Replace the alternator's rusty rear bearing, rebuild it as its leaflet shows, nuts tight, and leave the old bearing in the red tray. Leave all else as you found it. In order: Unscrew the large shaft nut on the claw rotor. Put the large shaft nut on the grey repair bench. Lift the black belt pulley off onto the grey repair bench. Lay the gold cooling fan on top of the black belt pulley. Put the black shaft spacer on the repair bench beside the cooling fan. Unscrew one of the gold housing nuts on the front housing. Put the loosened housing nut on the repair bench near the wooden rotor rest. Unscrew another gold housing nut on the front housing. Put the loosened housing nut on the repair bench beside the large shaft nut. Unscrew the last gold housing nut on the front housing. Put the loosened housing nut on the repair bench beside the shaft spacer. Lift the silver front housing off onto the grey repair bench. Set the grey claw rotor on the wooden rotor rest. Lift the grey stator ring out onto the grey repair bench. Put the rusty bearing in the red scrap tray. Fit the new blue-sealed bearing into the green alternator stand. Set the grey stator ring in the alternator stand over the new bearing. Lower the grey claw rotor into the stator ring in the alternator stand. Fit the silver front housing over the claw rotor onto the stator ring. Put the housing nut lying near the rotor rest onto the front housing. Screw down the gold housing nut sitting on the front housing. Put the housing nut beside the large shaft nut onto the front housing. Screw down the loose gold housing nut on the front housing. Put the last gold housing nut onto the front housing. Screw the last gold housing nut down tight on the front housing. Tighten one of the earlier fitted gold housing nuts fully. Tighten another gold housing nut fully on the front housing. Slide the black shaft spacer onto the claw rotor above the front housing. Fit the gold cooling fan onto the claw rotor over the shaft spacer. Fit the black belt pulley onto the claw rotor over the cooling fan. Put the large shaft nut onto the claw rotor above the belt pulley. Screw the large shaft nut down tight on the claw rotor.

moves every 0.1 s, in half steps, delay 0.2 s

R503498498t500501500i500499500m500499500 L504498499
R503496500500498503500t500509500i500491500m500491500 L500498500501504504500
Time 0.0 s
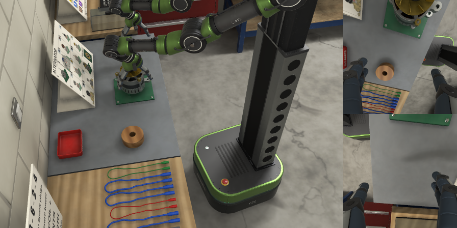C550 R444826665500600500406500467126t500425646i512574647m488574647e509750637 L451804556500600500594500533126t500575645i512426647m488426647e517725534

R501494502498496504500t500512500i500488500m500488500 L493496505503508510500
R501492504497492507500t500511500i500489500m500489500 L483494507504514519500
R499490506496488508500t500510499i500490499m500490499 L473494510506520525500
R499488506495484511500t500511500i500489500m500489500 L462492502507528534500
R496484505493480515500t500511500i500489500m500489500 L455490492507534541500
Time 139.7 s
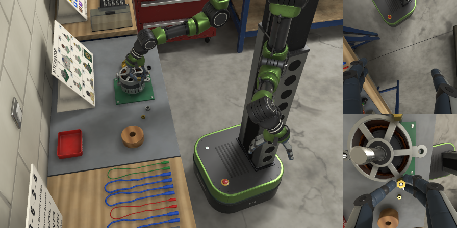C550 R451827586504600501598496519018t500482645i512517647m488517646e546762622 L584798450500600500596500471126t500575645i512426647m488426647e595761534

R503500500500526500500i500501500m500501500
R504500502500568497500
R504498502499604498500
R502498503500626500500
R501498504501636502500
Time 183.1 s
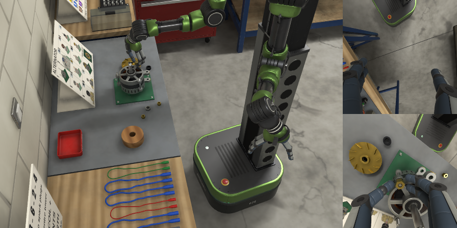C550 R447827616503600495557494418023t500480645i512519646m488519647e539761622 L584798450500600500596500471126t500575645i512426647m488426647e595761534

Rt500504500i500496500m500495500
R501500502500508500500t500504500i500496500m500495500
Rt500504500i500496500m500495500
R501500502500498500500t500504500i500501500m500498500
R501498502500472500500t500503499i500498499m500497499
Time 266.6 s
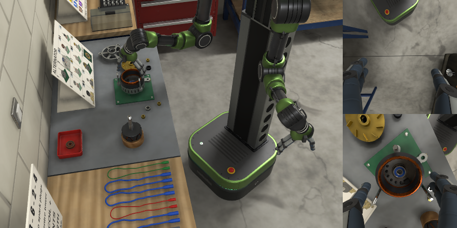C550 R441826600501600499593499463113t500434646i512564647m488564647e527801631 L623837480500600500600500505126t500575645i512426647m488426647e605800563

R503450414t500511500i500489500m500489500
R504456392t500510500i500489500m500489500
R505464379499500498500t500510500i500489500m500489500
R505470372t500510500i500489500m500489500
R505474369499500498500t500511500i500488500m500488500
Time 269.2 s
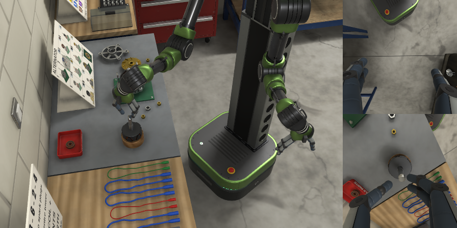C550 R444814517504600498593496463029t500476646i512523647m488522647e503778583 L623837480500600500600500505126t500575645i512426647m488426647e605800564

R501558502
R501572502
R501580502
R501574504500500500500
R501562504
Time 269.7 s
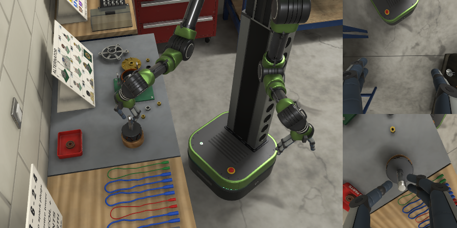C550 R444825517504600498593496463029t500476646i512523647m488522647e504780584 L623837480500600500600500505126t500575645i512426647m488426647e605800563

R501544504
R501528502
R501514502
hold
hold
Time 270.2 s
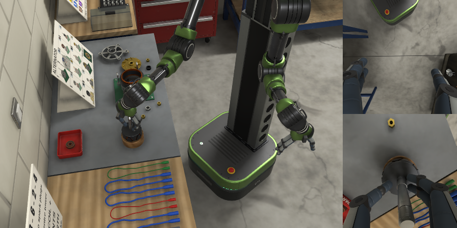C550 R444836517504600498593496463029t500476646i512523647m488522647e504780585 L623837480500600500600500505126t500575645i512426647m488426647e605800563

hold
hold
Rt500505500i500495500m500495500
hold
Rt500505500i500495500m500495500
Rt500505500i500495500m500495500
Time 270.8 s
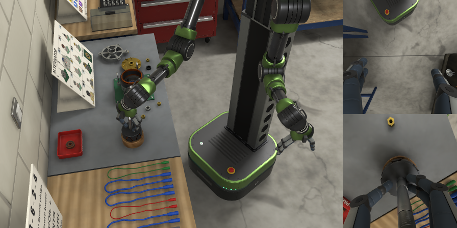C550 R444837517504600498593496463023t500479646i512520647m488519647e505780585 L623837480500600500600500505126t500575645i512426647m488426647e605800563

Rt500505500i500495500m500495500
Rt500505500i500495500m500495500
Rt500505500i500499500m500497500
Rt500501499i500498499m500498499
Rt500514493i500488495m500488495
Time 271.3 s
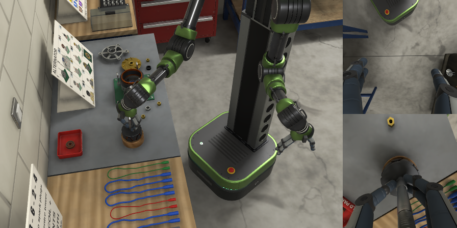C550 R444837517504600498593496463013t500485646i512515647m488515647e505780585 L623837480500600500600500505126t500575645i512426647m488426647e605800563

Rt500527484i500477489m500478489
Rt500534477i500471484m500471484
Rt500533479i500472485
hold
R501496502500502500500t500531480
hold
R501496502500500500500
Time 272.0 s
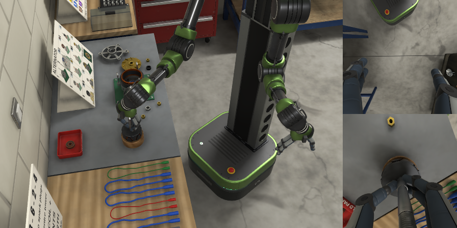C550 R444837517504600498593496463008t500488644i512513646m488513646e504780585 L623837480500600500600500505126t500575645i512426647m488426647e605800564

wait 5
R501494502
hold
hold
R501488502
R501484502
R501474502
R501464502
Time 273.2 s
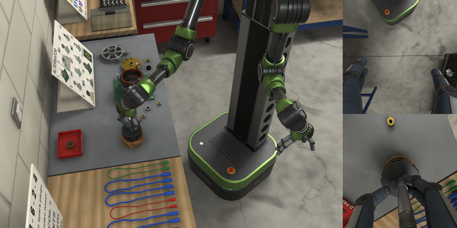C550 R444837517505600499593495462008t500488644i512513646m488512646e504780585 L623837480500600500600500505126t500575645i512426647m488426647e605800564

R501450502
R501440502
R500422507
R500418514
R499418540500502500500
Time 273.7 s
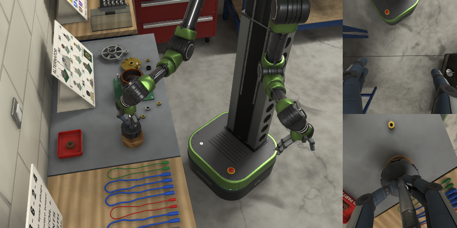C550 R444829517504600499593496462007t500488644i512513646m488512646e505780585 L623837480500600500600500505126t500575645i512426647m488426647e605800564

R498428570499504498500
R496434601
R495442621499504498500
R494448634499506498500
R495454638500506497500
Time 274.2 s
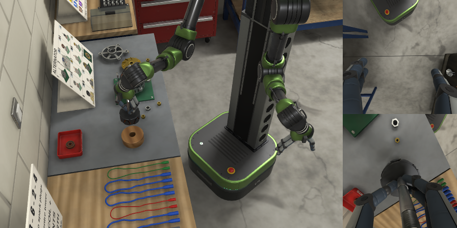C550 R443816532505600498592495461007t500488644i512513646m488512646e506786593 L623837480500600500600500505126t500575645i512426647m488426647e605800564

R496460640500506497500
R496464640500506497500
R496468640499506498500
R496472640499506498500
R496476640499506498500
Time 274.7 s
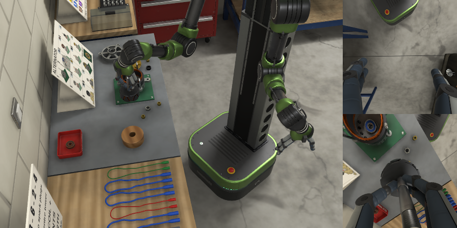C550 R442810561506600497590493456007t500488644i512513646m488512646e509793609 L623837480500600500600500505126t500575645i512426647m488426647e605800564

R496480640500506497500
R494484634
R496490626499504498500
R497498603499504498500
R500508579500504500500t500531481i500471484
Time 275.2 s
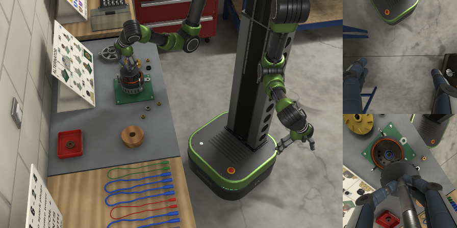C550 R440808590508600496588491453007t500488644i512513646m488512646e514798622 L623837480500600500600500505126t500575645i512426647m488426647e605800564

R501524546
R502538520
R502542506
R503536500
R503518500t500532479i500472485
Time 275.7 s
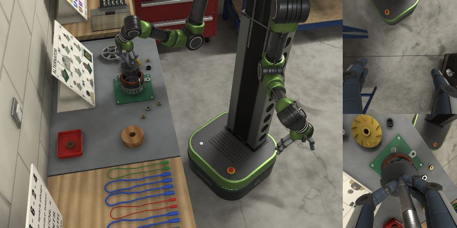C550 R440816600508600496587491452007t500488644i512513646m488512646e520800627 L623837480500600500600500505126t500575645i512426647m488426647e605800563

hold
R503492500
hold
hold
hold
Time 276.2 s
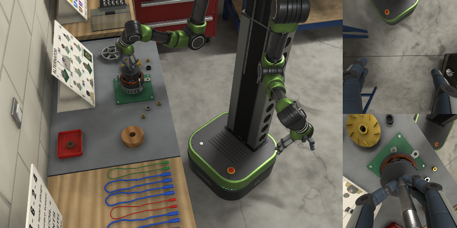C550 R440820600508600496587491452007t500488644i512513646m488512646e521800628 L623837480500600500600500505126t500575645i512426647m488426647e605800563

R504492502499504498500
R504498502498506497500
R504506502
R504512502
R504518502500502500500
R504520502
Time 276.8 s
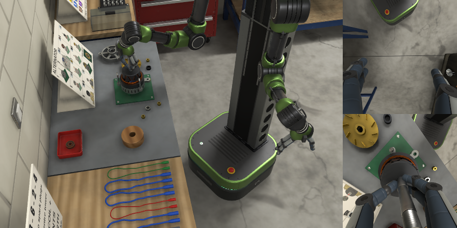C550 R440822600509599495586490450007t500488644i512513646m488512646e522800629 L623837480500600500600500505126t500575645i512426647m488426647e605800563

R503522500
R503520500
R503518500
R503512500
R503508500
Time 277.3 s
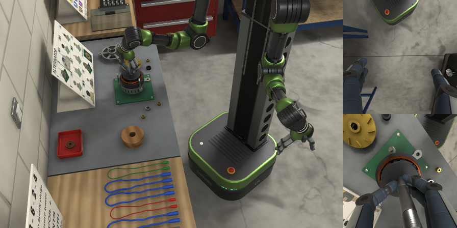C550 R440829600509599495585490449007t500488644i512513646m488512646e524800630 L623837480500600500600500505126t500575645i512426647m488426647e605800563

R503504500
R503500500
hold
hold
R503500500t500525486i500478490m500479490
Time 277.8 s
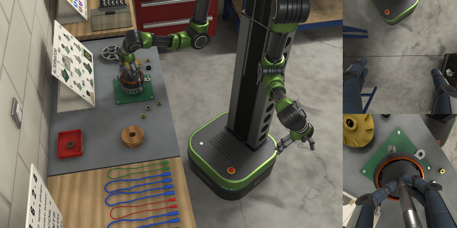C550 R440832600509599495585490449007t500488644i512513646m488512646e525801630 L623837480500600500600500505126t500575645i512426647m488426647e605800563

Rt500509496i500492497m500493497
Rt500499500i500501500m500501500
Rt500498500i500502500m500502500
Rt500497500i500503500m500503500
Rt500497500i500504500m500503500
Rt500493501i500506500m500506500
Rm500506500
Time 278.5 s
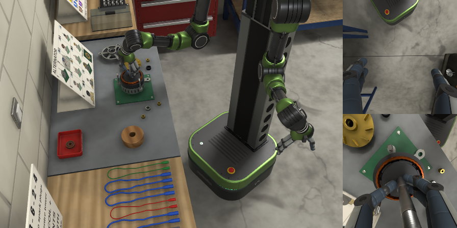C550 R440832600509599495585490449014t500484644i512516647m488516646e525800630 L623837480500600500600500505126t500575645i512426647m488426647e605800563

Rm500504500
hold
Rt500498501
hold
R501500502
R501502502
hold
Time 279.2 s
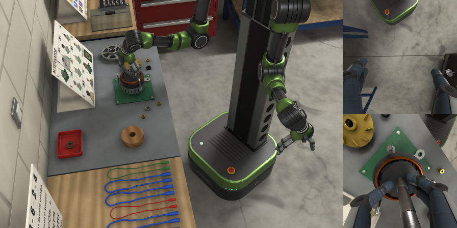C550 R440833600509599495585490449026t500478645i512522647m488521646e525801630 L623837480500600500600500505126t500575645i512426647m488426647e605800563

hold
R503488500t500489500i500508500m500508500
R503472500t500479500i500515500m500516500
R501446502
R501422502t500492500m500509500
R501404502t500500499
R501400502t500502500
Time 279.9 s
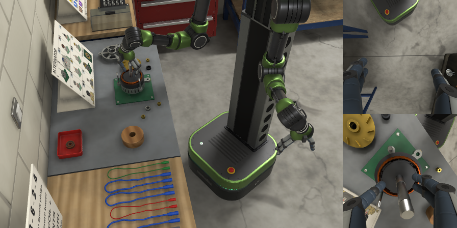C550 R441825600509599495585490449059t500459645i512535647m488536646e523800629 L623837480500600500600500505126t500575645i512426647m488426647e605800563

R499412508
R496430518500502500500
R483456542500506500500
R471478567501510502500
R458498593501514502500
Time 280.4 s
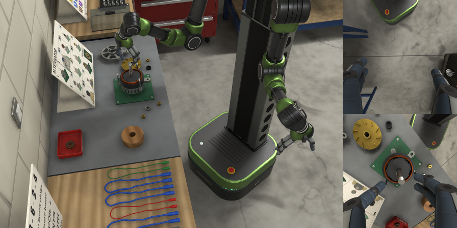C550 R439808603508600495585490448058t500461645i512536647m488536646e515799626 L623837480500600500600500505126t500575645i512426647m488426647e605800563

R450514609502518503500
R448528617502520503500
R447536619503520505500
R447544619502518503500
R448548617505518504500
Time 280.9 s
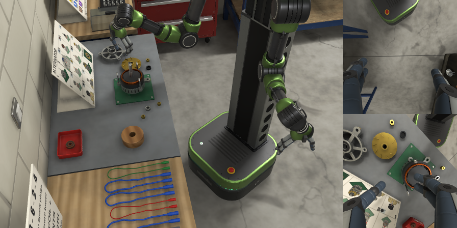C550 R429811624506600495578492438058t500461645i512536647m488536646e512798631 L623837480500600500600500505126t500575645i512426647m488426647e605800563

R448552617505518504500
R449556615505518504500
R451562611502518503500
R452568608502516503500
R452574602503516505500
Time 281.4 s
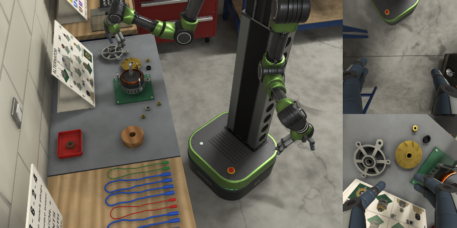C550 R417823649504600496569494428058t500461645i512536647m488536646e508797636 L623837480500600500600500505126t500575645i512426647m488426647e605800563

R458580596503516505500
R465582579505512504500
R476578559502510503500
R485566535
R493550517
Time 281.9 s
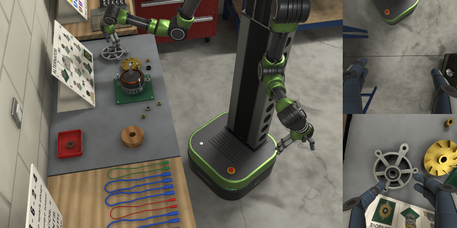C550 R409840668502600497561496421058t500461645i512536647m488536646e503795641 L623836480500600500600500505126t500575645i512426647m488426647e605800563

R499530506
hold
hold
hold
hold
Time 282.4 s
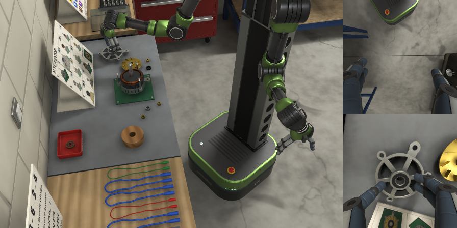C550 R408847670501600497560497420058t500461645i512536647m488536646e502795642 L623837480500600500600500505126t500575645i512426647m488426647e605800563

hold
hold
R502498499
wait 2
R500500500
R497504500
R497512500
R499518498
R502518499
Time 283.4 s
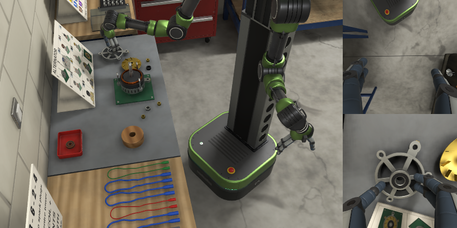C550 R407848670501600497560497420058t500461645i512536647m488536646e502795642 L623837480500600500600500505126t500575645i512426647m488426647e605800563

R503516500t500504500i500496500m500496500
R503510500500498500500t500505500i500495500m500495500
Rt500505500i500495500m500495500
R503500500500500500500t500505500i500495500m500495500
R503500500500502500500t500505500i500495500m500495500
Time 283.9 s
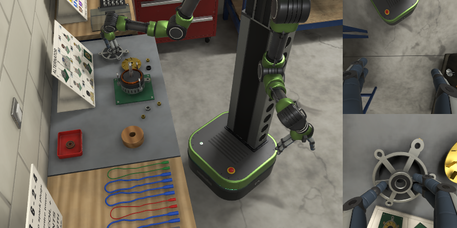C550 R407851670501600498561497421050t500465645i512533647m488533647e502795642 L623837480500600500600500505126t500575645i512426647m488426647e605800563

Rt500505500i500499500m500495500
R502500499500500500500t500505500m500501500
Rt500504499i500496499m500497499
Rt500511497i500489498m500491498
Rt500518494i500484496m500484496
Rt500519494i500483496m500484496
Rt500519494m500484496
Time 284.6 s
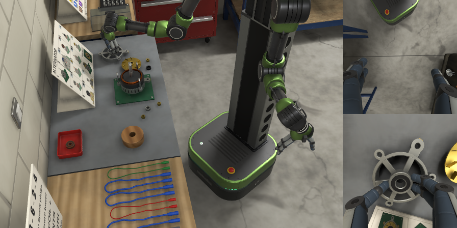C550 R407851670502600498561497420041t500471645i512529647m488529646e502795642 L623837480500600500600500505126t500575645i512426647m488426647e605800563

hold
R503496500 L503496500
R503486500e500488500 L503488500e500488500
R503472500e500474500 L503474500e500474500
R501454502e500458500 L503460500e500458500
R501440502e500450500 L503446500e500450500
R503428500e497446500 L503438500e500448497
R503430500e497446500 L504440499e500448497
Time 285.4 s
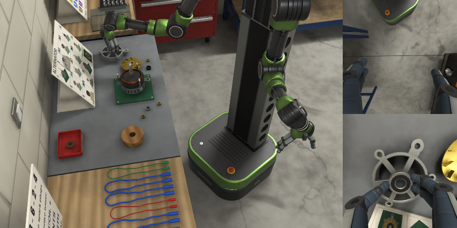C550 R407847670502600498561497420041t500471645i512529647m488529646e502789642 L623831480500600500600500505126t500575645i512426647m488426647e605795563

R502436499e497446500 L504444499e500448497
R502442499e497446500 L503448500e500448500
R502444499e499446498 L502448499e500448500
R503444500e500446500 L502448499e500448500
R503444500e500446500 L503448500e500448500
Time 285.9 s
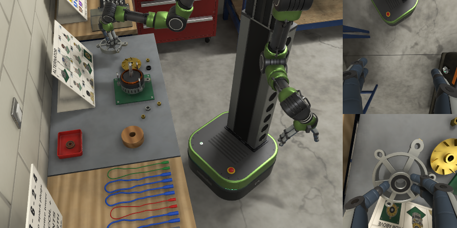C550 R407834670502600498561497420041t500471645i512529647m488529646e502778642 L623819480500600500600500505126t500575645i512426647m488426647e605783563

R503440500e500446500 L503448500e500448500
R503442500e500446500 L503450500e500448500
R503444500e500446500 L503450500e500448500
R503444500e500446500 L504448499e500448500
R503442500e500446500 L504448499e500448500
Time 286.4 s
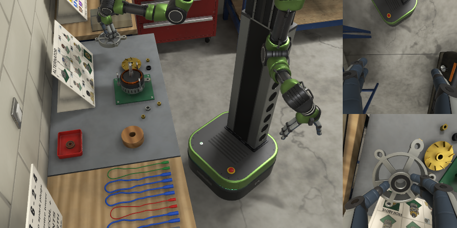C550 R407822670501600498561497420041t500471645i512529647m488529646e502767642 L623808481500600500600500505126t500575645i512426647m488426647e605772563

R503448500e500446500 L504454499e500446500
R503460500e500452500 L503466500e500452503
R504476499e500468500 L503480500e500468503
hold
hold
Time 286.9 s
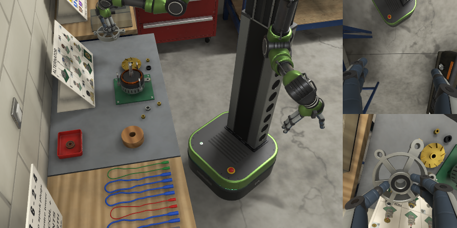C550 R407813670502600498561497420041t500471645i512529647m488529646e502756642 L623798481500600500600500505126t500575645i512426647m488426647e605762563

R502494499
hold
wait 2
R505484494
R511474485
R520466466
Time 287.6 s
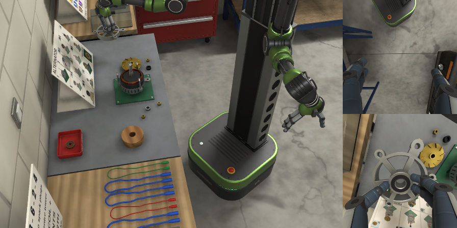C550 R407812670502600498561497420041t500471645i512529647m488529646e502756642 L623798481500600500600500505126t500575645i512426647m488426647e605761564

R528462446
R540462422
R549464404500498500500
R556466392
R558470388
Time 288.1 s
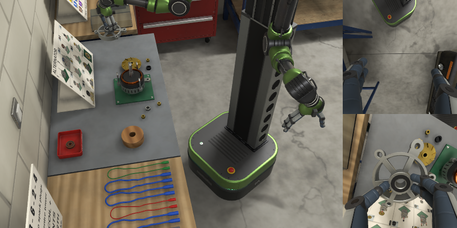C550 R412806660501600498561498420041t500471645i512529647m488529646e509758638 L623798481500600500600500505126t500575645i512426647m488426647e605761564

R558474385
R558478385
R558480385
R558484385499498498500
R560488384
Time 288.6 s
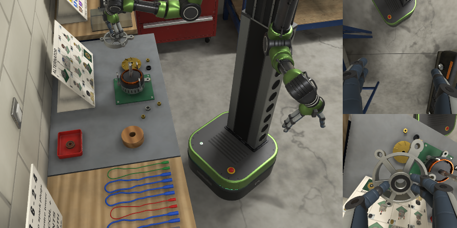C550 R423801636501600498561498421041t500471645i512529647m488529646e519761633 L623798480500600500600500505126t500575645i512426647m488426647e605761564

R558490385
R556494389
R552500397
R545506414
R536514433
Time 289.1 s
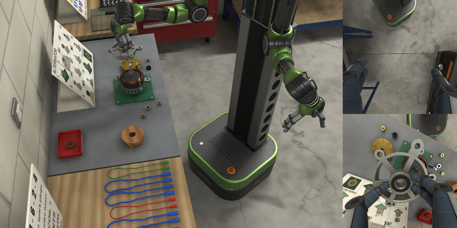C550 R435800611501600498562498422041t500471645i512529647m488529646e524762630 L623798480500600500600500505126t500575645i512426647m488426647e605761564

R523520459
R512522479
R505516494
hold
hold
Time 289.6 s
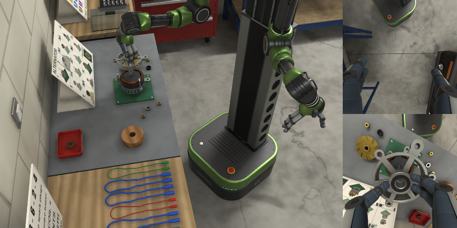C550 R441804600502600498562498421041t500471645i512529647m488529646e525762629 L623798480500600500600500505126t500575645i512426647m488426647e605761564

hold
hold
R502502503502498499500
R501510504500498497500
R501514504
R502516503
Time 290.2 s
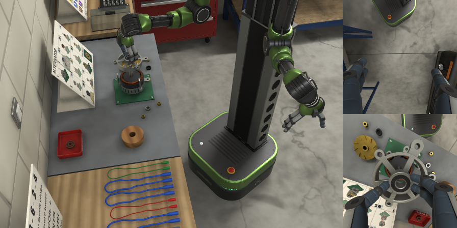C550 R441805600502600498562497422041t500471645i512529647m488529646e525762629 L623798480500600500600500505126t500575645i512426647m488426647e605761564

R501522502
R503532500
R503546500
R503558500
R501554502
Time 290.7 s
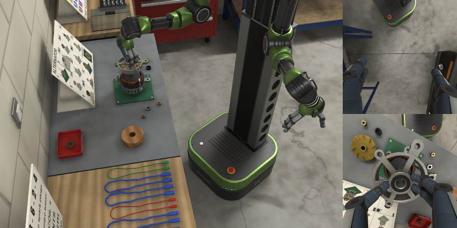C550 R441811600503600498563497422041t500471645i512529647m488529646e525762629 L623798480500600500600500505126t500575645i512426647m488426647e605761563

R501544502
R501530502t500518495i500483495
R502522503
R501522502
R503526500
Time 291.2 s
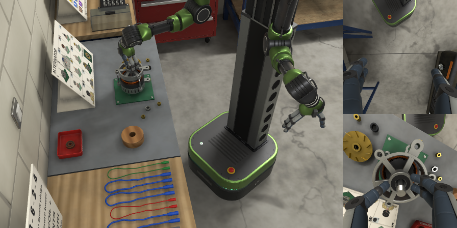C550 R441821600503600498562497422041t500471645i512529647m488529646e526762630 L623798480500600500600500505126t500575645i512426647m488426647e605761563

R503526500
R503524500
R502516503
R502512503
hold
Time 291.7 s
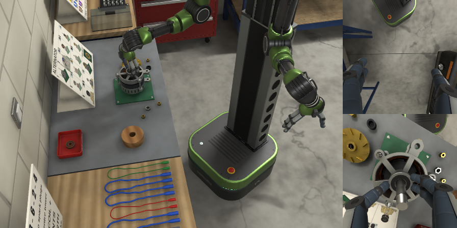C550 R441827600503600498563497422041t500471645i512529647m488529646e525762629 L623798480500600500600500505126t500575645i512426647m488426647e605761564

hold
hold
hold
R503504500t500514497i500487497m500488498
Rt500505499i500496499m500496499
Rt500499500i500501500m500501500
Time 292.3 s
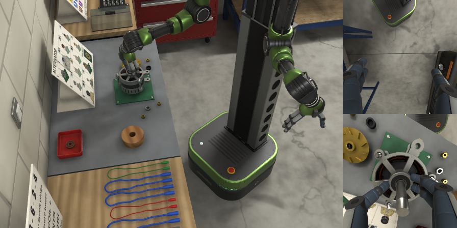C550 R441828600502600498562497422043t500470645i512530647m488529646e525762629 L623798480500600500600500505126t500575645i512426647m488426647e605761563

R504502502t500498500i500502500m500502500
R502492503t500497500i500503500m500503500
R502474503498500501500t500496500i500504500m500504500
R501446502t500496500
R503422500t500504501i500495500m500496500
R503410500t500511501i500488500m500488500
R503410498500498500500i500488500
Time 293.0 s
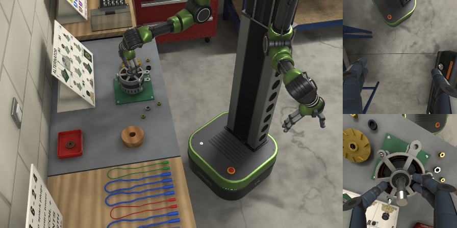C550 R441821600502600498562497422050t500466645i512533647m488533646e526762630 L623798480500600500600500505126t500575645i512426647m488426647e605761563

R506428481500494500500t500502500i500498500m500499500
R511454460500488500500t500508498i500494499m500494499
R520486432499478498500t500502500i500499500m500499500
R527512410499470498500t500509498i500493499m500493499
R534538395499464498500t500501501i500498501m500498501
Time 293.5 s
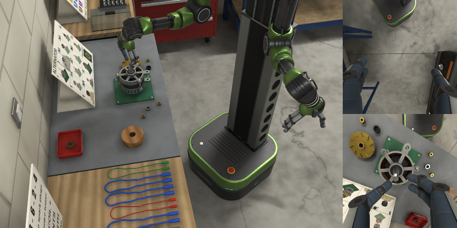C550 R442808594502600498567497426027t500478645i512522646m488522646e526762629 L623798480500600500600500505126t500575645i512426647m488426647e605761563

R533554388499462498500t500504499i500496499m500497499
R533568388499464498500t500498501i500501501m500500501
R531576392497466500500i500501500
R531586399497466500500
R529592406497468500500
